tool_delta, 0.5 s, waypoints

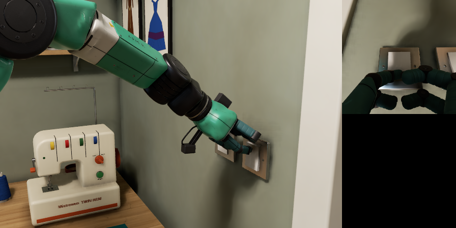R 165 240 725, 70 64 31, -42 2 91, 0, tips 0 0 146, 18 11 108, -18 11 108, -18 -11 108. Camera 1505, 0 22 98, 100 0 0

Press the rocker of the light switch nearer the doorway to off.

R499500502t500501500i500500500m500500500r500500500
